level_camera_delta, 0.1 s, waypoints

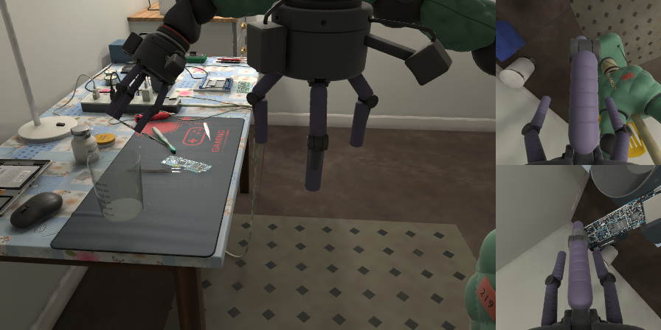R -219 279 652, -52 70 -48, 32 69 65, 52. L 61 197 355, 0 100 0, 8 0 100, 102. Camera 528, 0 50 87, 100 0 0

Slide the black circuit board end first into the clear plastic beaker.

R473481518484512511490 L500500500500500500500
